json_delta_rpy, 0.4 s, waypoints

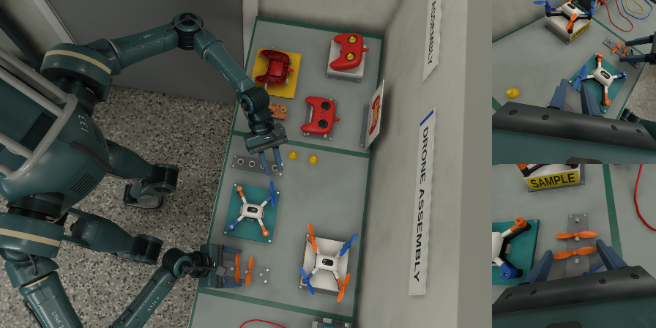R 523 -176 21, 68 12 -72, 17 -98 0, 82. L 578 106 104, 37 -64 -67, -87 -50 1, 26. Base. Camera 576 -263 1253, -6 31 -95, 98 18 -1

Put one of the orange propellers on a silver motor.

{"right": {"position": {"x": 1.6, "y": 2.3, "z": 15.0}, "grip": 0.71}, "left": {"position": {"x": 0.0, "y": 0.1, "z": 0.0}, "rotation": {"roll": -0.1, "pitch": -0.1, "yaw": -0.1}}, "base": {"forward": 0.1, "left": -0.1, "turn_left": 0.0}}
